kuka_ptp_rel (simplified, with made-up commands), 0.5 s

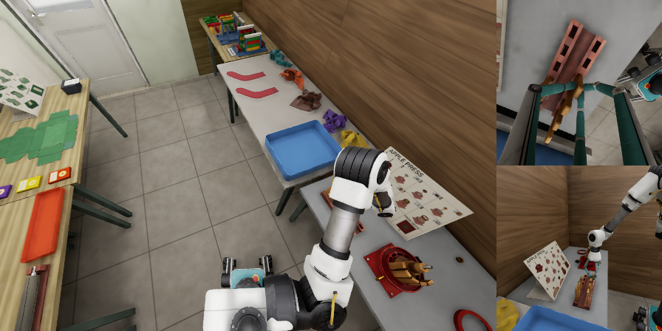R joints 137 10 126 121 61 37 -31, 386 -541 99, 0 0 -100, -33 94 0, 6, tips 0 -13 199, 5 6 197, -4 6 198. Torso joints 293. Base. Camera 118 -11 1047, 52 -1 -85, -3 -100 0

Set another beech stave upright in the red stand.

PTP_REL {A1 3.87, A2 -6.78, A3 -8.14, A4 -0.90, A5 -7.50, A6 10.45, A7 5.20}
GRIP(2.8)
SET_thumb({thumb_x 0.0, thumb_y -0.8, thumb_z 1.0})
SET_index({index_x 2.8, index_y -2.9, index_z 1.3})
SET_middle({middle_x -3.3, middle_y -2.5, middle_z 0.7})
